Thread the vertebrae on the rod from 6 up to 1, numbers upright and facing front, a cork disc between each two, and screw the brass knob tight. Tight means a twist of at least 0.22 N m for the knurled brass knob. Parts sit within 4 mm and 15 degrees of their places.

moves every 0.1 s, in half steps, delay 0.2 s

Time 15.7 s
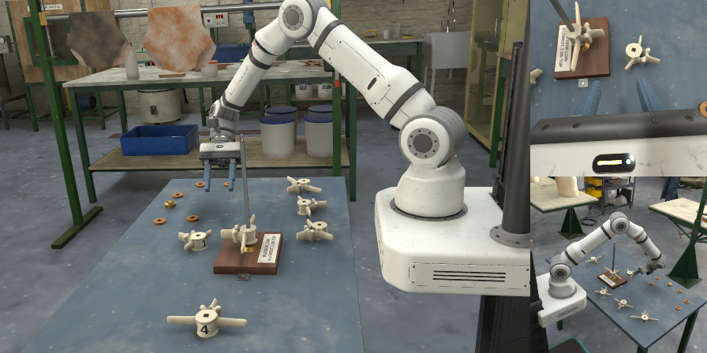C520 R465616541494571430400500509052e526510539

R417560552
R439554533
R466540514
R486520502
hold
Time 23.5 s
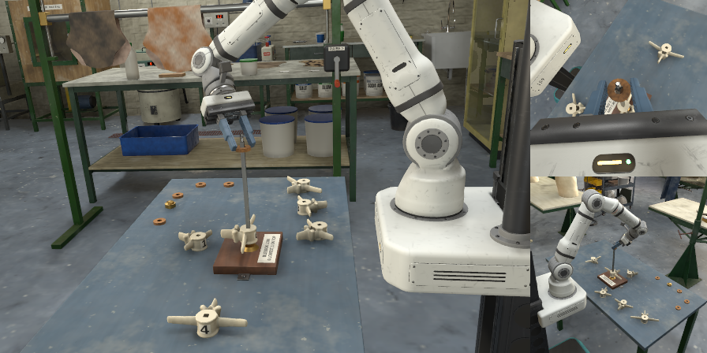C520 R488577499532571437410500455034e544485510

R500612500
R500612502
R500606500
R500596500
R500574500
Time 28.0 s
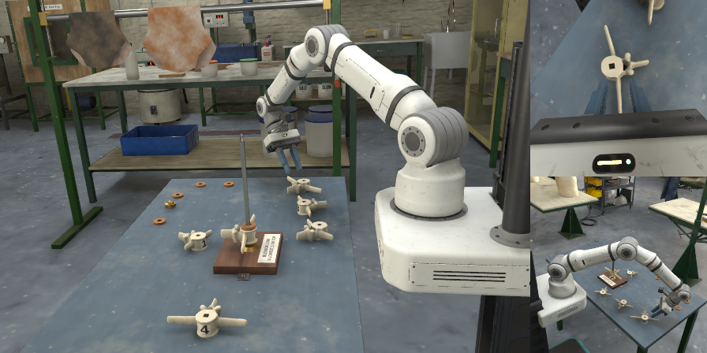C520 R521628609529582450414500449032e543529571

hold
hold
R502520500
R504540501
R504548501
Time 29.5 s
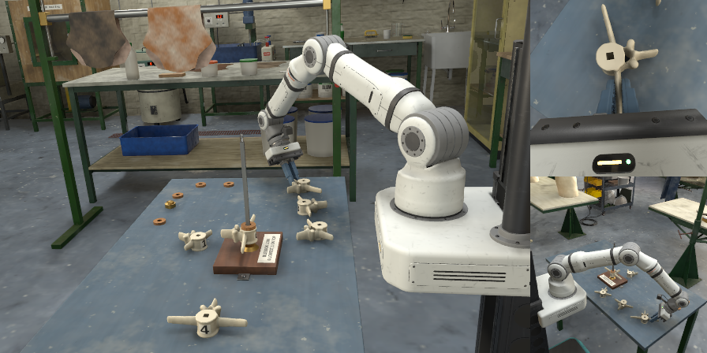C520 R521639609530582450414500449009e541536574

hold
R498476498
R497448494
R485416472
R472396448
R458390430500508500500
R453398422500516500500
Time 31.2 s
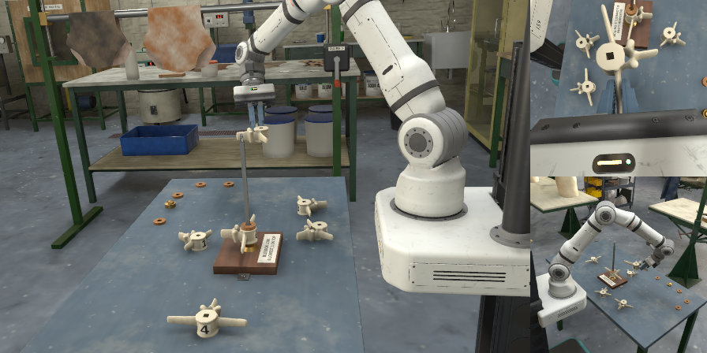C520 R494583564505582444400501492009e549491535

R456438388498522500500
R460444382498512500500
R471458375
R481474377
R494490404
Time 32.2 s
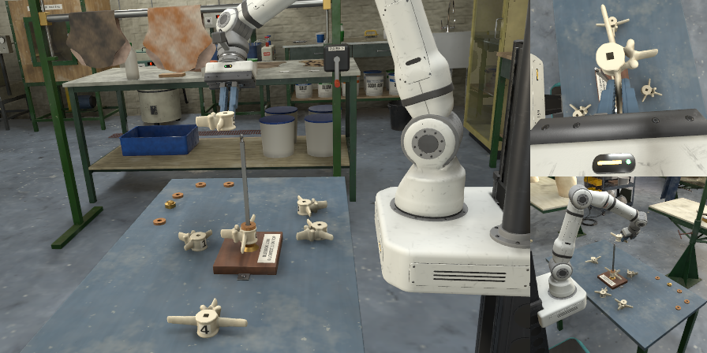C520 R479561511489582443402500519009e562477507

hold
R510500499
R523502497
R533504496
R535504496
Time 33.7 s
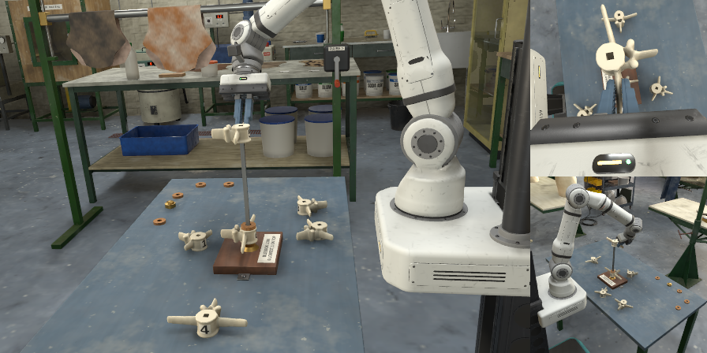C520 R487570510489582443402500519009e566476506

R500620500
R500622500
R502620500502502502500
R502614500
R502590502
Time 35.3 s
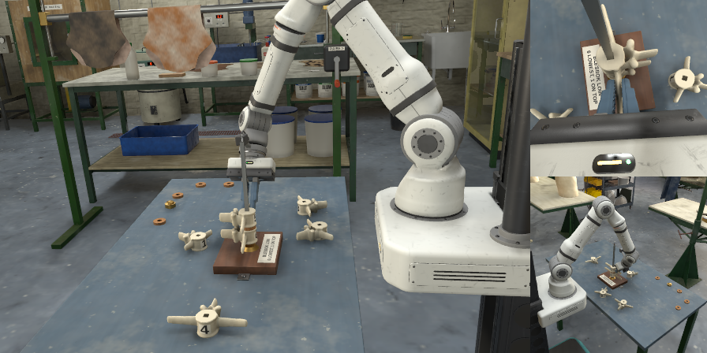C520 R487619510489581443402500519013e537492521

hold
hold
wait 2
R503478510
R505454527500498500530
R508426551500486502500
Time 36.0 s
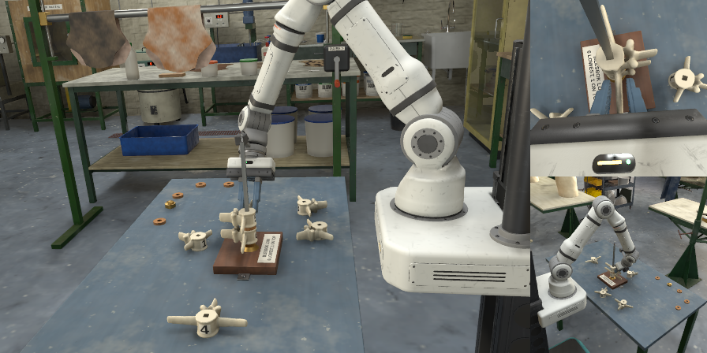C520 R487619510489582443402500519022e537492521

R509414574500472502500
R505430591498454500500
R500458599496438499500
R491486602496430498500
R489504601496426498500
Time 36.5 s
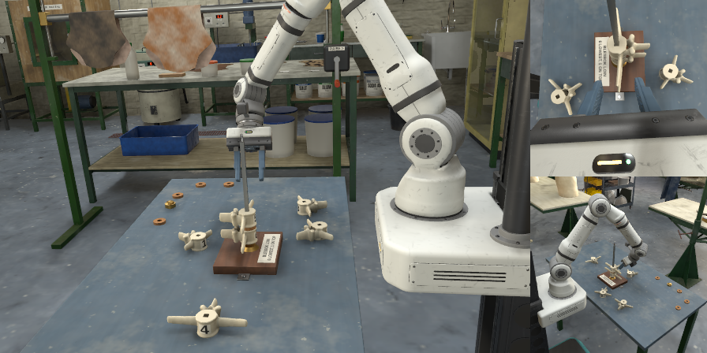C520 R489602525499581442400499500051e544488523

R487516599496424498500
R485524599496424498500
R481530600496424498500
R479532600499424496500
R479534602499422496500
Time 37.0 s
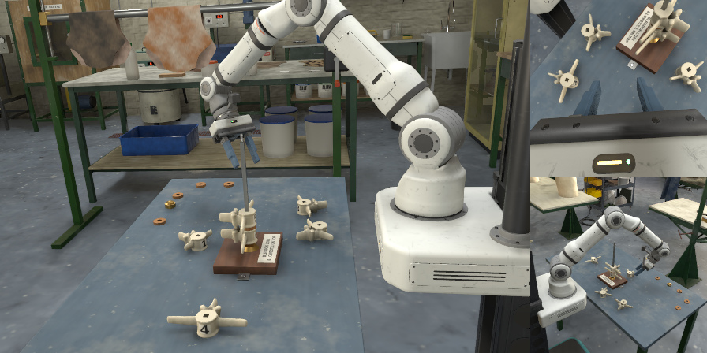C520 R486602552537579451420500439052e529505535

R477536602499422496500
R475538604499422494500
R473540603501420494500
R471540605501420494500
R469540605501420492500
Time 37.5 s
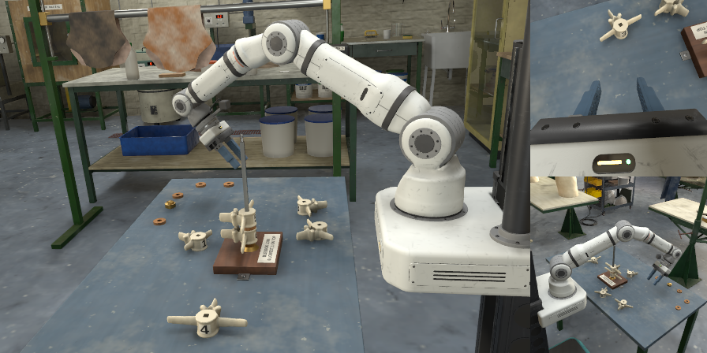C520 R481610579563577485477500403052e514526541

R466544607501420492500
R462546608503424494500
R462550612502434496500
R462554610502448496500
R473550583500470498500
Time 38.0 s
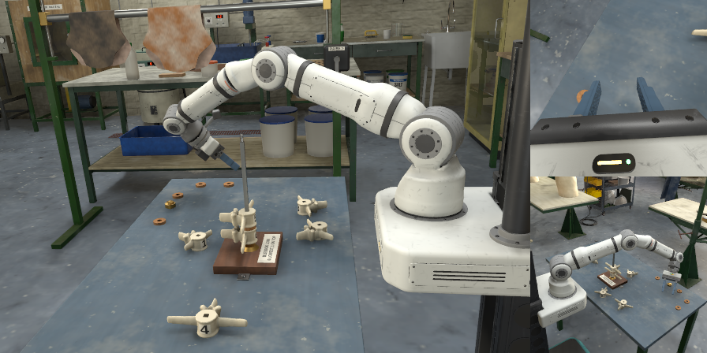C520 R472620606562572531544500410052e508540543

R484536546500486500500
R494520519
hold
hold
hold
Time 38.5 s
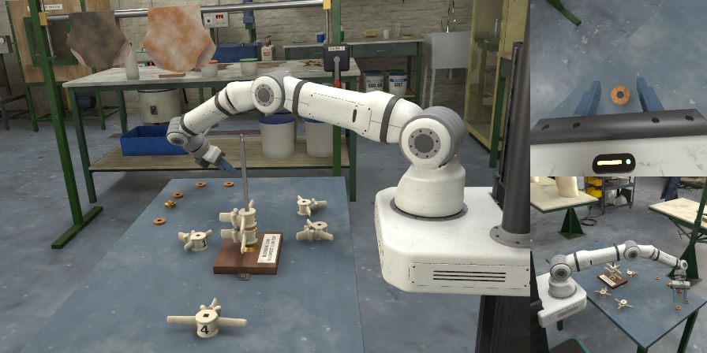C520 R467630624554571546565500424052e507555548

R502518498
R504538501
R504546501
R502540500500500500490
R500526500
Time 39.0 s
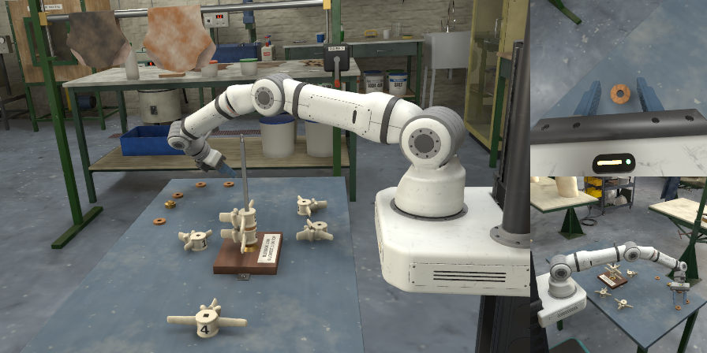C520 R467634625553571546565500424052e507557549

R500516500
R500506500
hold
R500500498500500500460
R500500500500500500460
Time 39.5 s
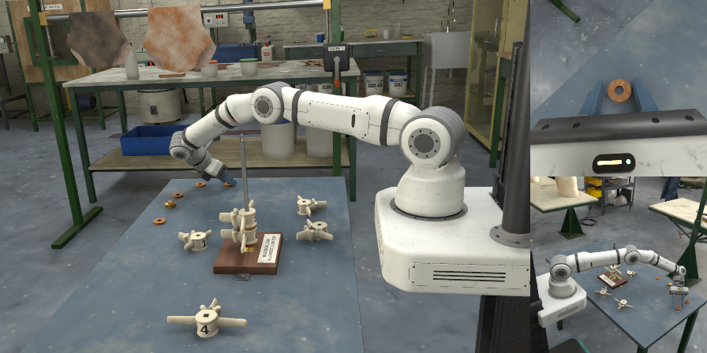C520 R467640625553571546565500424042e506561549

R500500500500500500467
hold
hold
hold
R500476498
R501450492
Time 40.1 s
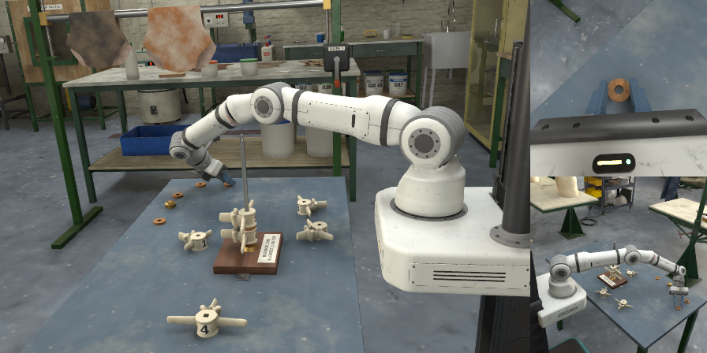C520 R467641625553571546565500424031e506561549

R502420468
R504408440
R503404416
R504412404500498498500
R503420398500494498500
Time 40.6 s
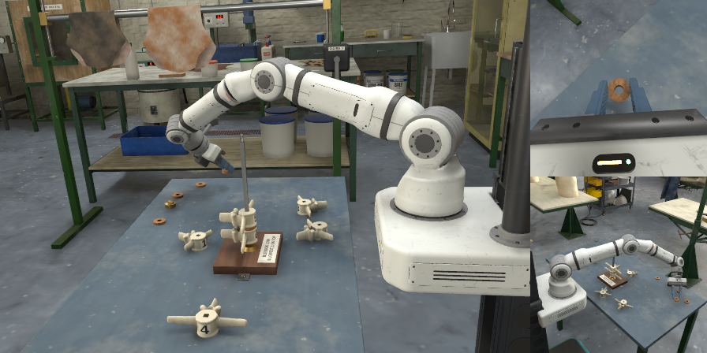C520 R467624616553571546565501424031e507545545

R501424395498492500500
R502424391498490500500
R502426391500488500500
R502426389500488500500
R502428389498488498500
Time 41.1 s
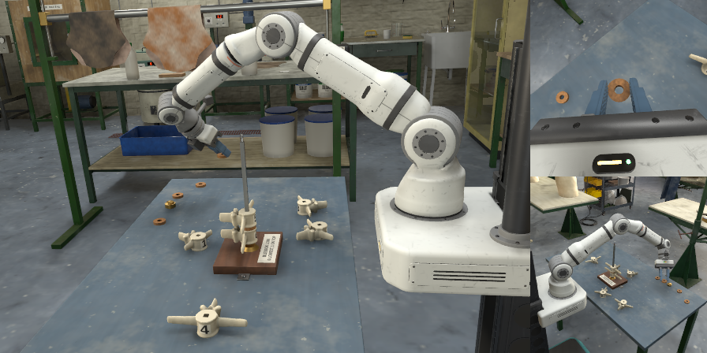C520 R468603589549571550571500429031e512518528

R502428389498488498500
R502430389500488500500
R504430388500488500500
R506432388498488500500
R508434386498490500500
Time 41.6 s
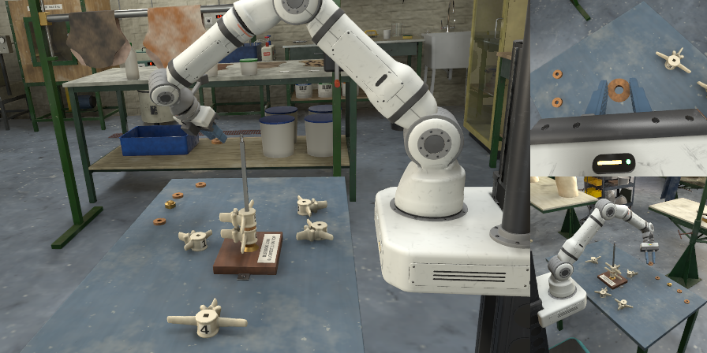C520 R468584560543571556579501438031e522501510

R511436384500492500500
R513440383
R517444381
R523452382
R531460379
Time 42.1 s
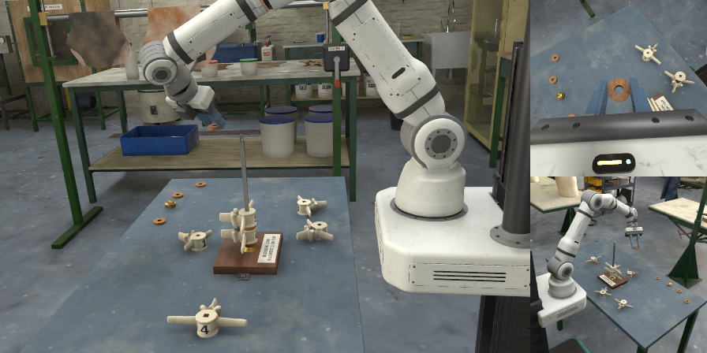C520 R471568529539571559583501444031e533490495

R543476380
R551494387
R545508419
R530512451
R515510480
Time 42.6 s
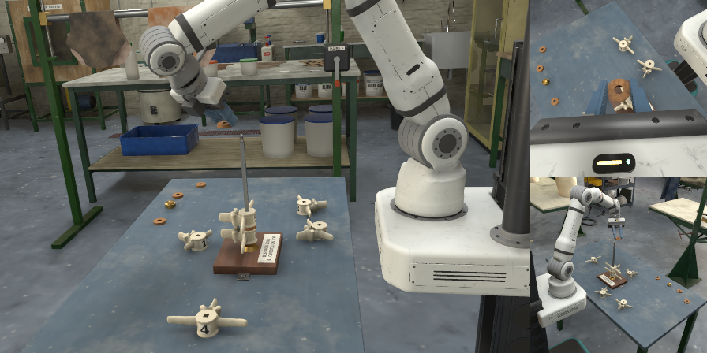C520 R479561502539571559583501444031e542485484

hold
hold
hold
R505500511
R512502520
R517504528
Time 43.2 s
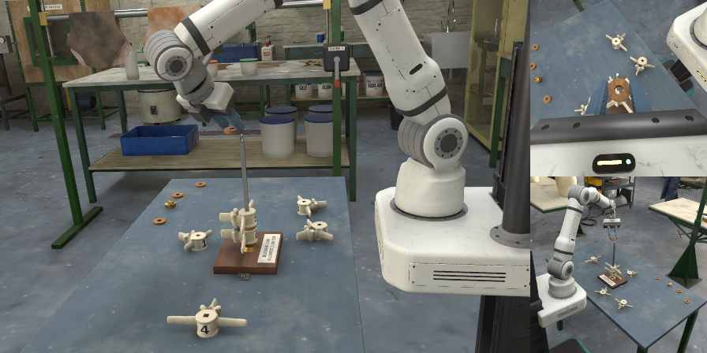C520 R484563495539571558583500444031e544485482

R517504528
R513506522
R510508515
R503512506
R502516502
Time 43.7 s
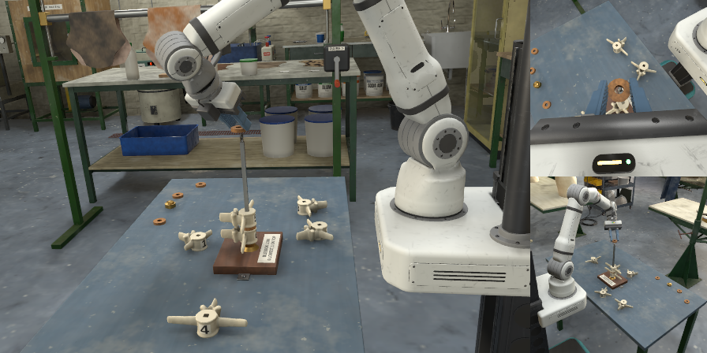C520 R487564501539571558583500444031e547483484

R500520500
R500522500
R500526500
R500534500
R500556500
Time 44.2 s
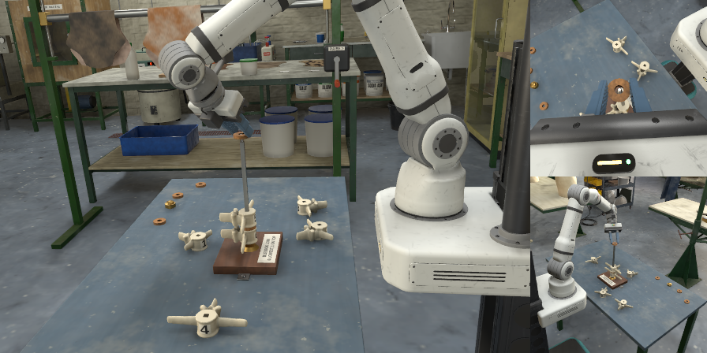C520 R488568502539571558583500444031e546483484

R500582500
R500602500
R500610500
R500608500
R500600500
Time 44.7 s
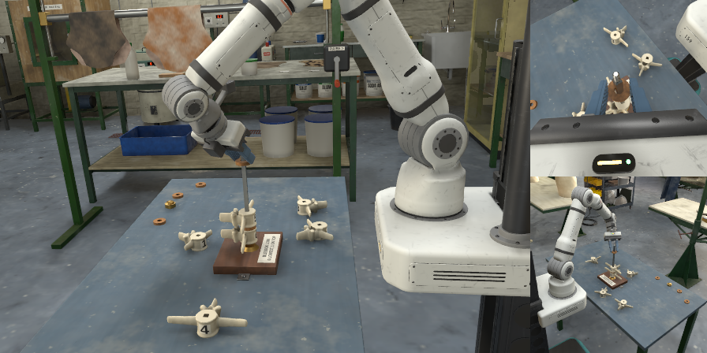C520 R488586502539571559583500444031e537488483

R500576500
R500552500
R500532500
R500522500
R500512500
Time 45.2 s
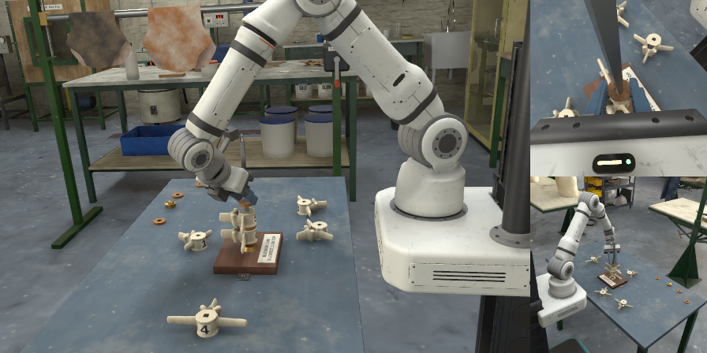C520 R488609502539571559583500444031e525497480

hold
hold
R500500500500500500513
R500498500
hold
hold
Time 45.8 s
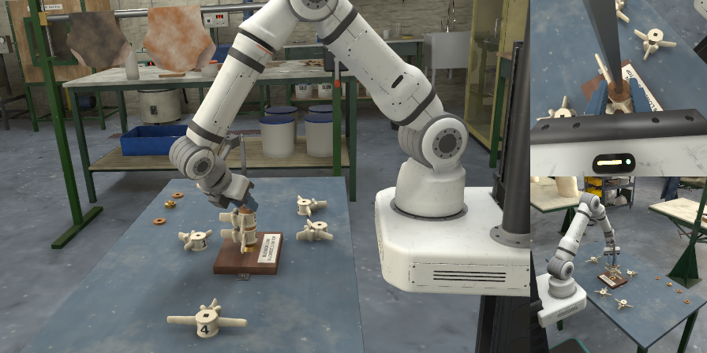C520 R488612502539571558583500444031e524499480

hold
hold
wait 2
R490488485
R478476467500500500488
R465466439498508502500
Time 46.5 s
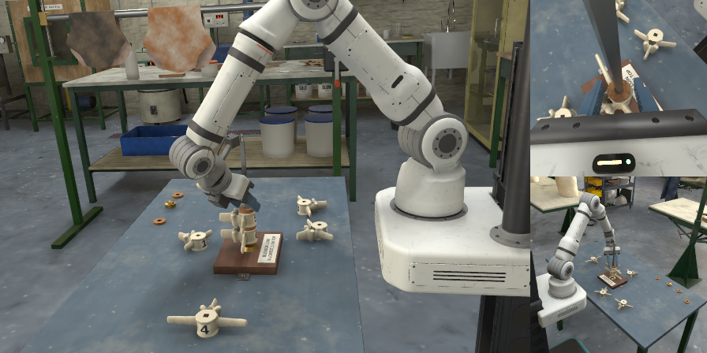C520 R488611502539571558583500444044e524498480

R456466416498520504500
R452480401495534507500
R454498397493544509500
R460514398493552509500
R463524397493554509500
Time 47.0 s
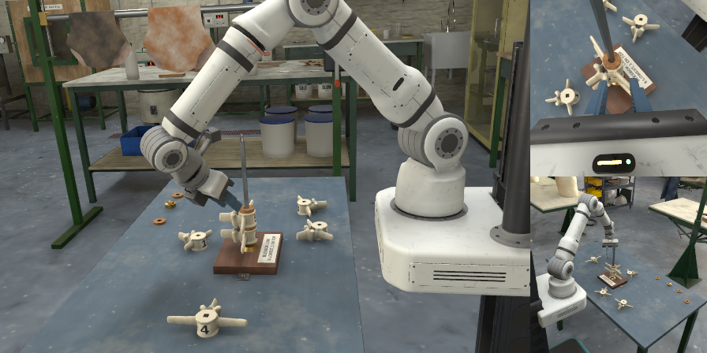C520 R478604485544574551575502433032e521502474

R463534395493554509500
R465540397495556507500
R468548399495556507500
R468556401495556505500
R470564403498550504500
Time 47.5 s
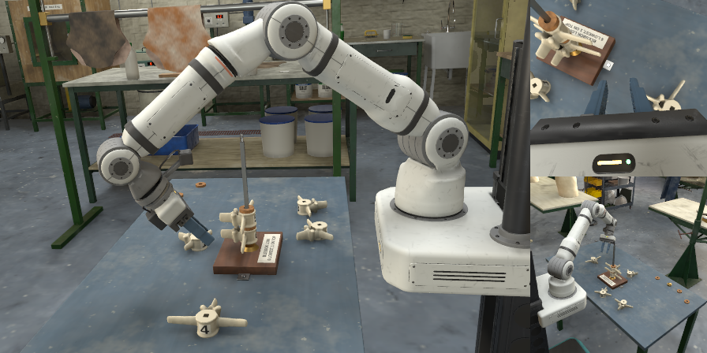C520 R468611458556580523536502407032e511516468

R475568412498542502500
R484558437498526502500
R492540467500512502500
R498522486500504502500
hold
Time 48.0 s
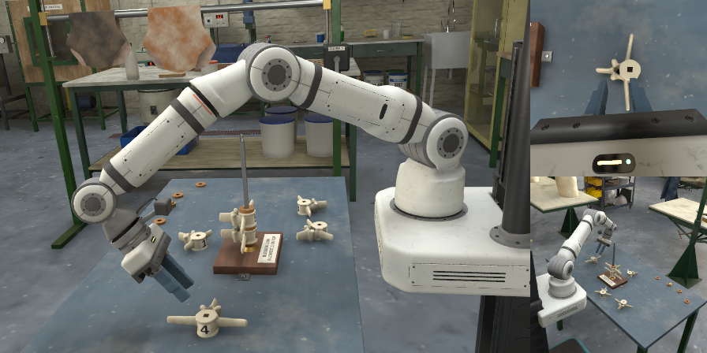C520 R461626435558581499498500400032e503532462

hold
hold
hold
R500518502
R498536502
